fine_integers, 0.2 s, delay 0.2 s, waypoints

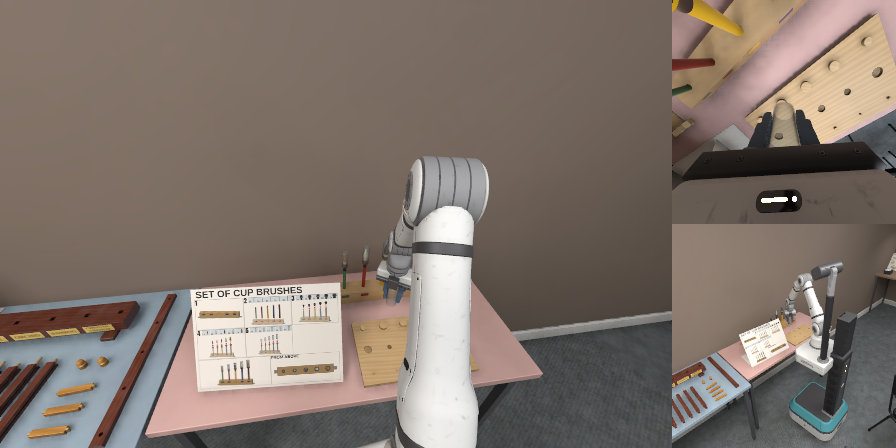R 524 -172 148, 0 1 -100, -62 -78 0, 33. Base. Camera 10 131 819, 81 -18 -56, -22 -98 0
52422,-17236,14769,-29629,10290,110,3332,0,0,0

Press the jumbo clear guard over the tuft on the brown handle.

55999,-22124,24954,-29636,10223,119,0,-69,-2,1
